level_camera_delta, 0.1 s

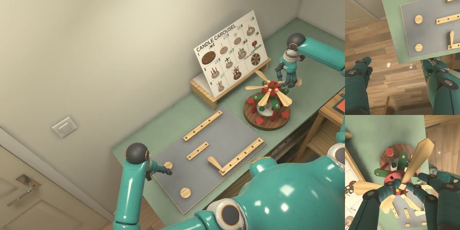R 385 1030 856, -5 100 -2, 43 1 -90, 21, tips 0 -12 145, 12 41 146, -12 13 148. L -218 972 371, -1 100 0, 93 1 38, 126, tips 0 75 145, 12 -74 147, -12 -74 147. Base. Camera 1286, -12 82 56, 99 14 0

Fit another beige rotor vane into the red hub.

R499501500497500500497t500502499i500500500m500497499 L500500500 B500500500
